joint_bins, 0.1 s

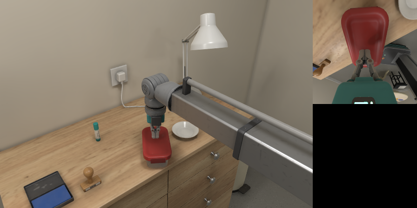R joints 43 207 197 0 -89 -145, 695 -609 993, 2 -1 -100, -98 -20 -1, 0. Torso joints 688. Camera 601 68 1549, 11 -84 -53, -99 -13 -1

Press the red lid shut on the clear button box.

128 128 128 128 128 128 1 136
